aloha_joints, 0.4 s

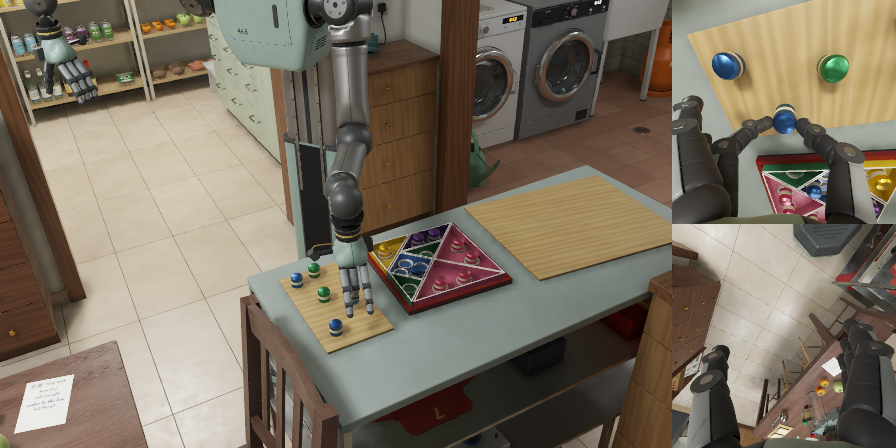R joints -28 135 26 108 -66 33 46, 491 -378 1253, 0 0 -100, 0 100 0, 126, tips 0 -75 145, 23 74 147, 0 74 147, -23 74 147. L joints 11 8 21 86 17 -97 1, 499 455 886, 4 4 -100, -77 -63 -5, 25, tips 0 23 145, 23 -91 138, 0 -20 147, -23 -92 137. Torso joints 907. Base. Camera 1507 1041 1817, -72 -44 -54, -49 87 -6
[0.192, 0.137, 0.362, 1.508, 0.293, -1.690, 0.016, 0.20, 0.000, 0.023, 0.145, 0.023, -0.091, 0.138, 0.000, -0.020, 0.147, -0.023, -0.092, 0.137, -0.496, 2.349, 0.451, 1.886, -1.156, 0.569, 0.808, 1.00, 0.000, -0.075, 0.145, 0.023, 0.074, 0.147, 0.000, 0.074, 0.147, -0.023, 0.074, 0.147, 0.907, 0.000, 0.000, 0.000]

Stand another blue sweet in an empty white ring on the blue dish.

[0.007, 0.085, 0.538, 1.799, 0.272, -1.806, -0.122, 0.08, 0.000, 0.018, 0.144, 0.023, -0.087, 0.140, 0.000, -0.013, 0.145, -0.023, -0.086, 0.140, -0.496, 2.349, 0.451, 1.885, -1.155, 0.569, 0.808, 1.00, 0.000, -0.075, 0.145, 0.023, 0.074, 0.147, 0.000, 0.074, 0.147, -0.023, 0.074, 0.147, 0.907, 0.000, 0.000, 0.000]
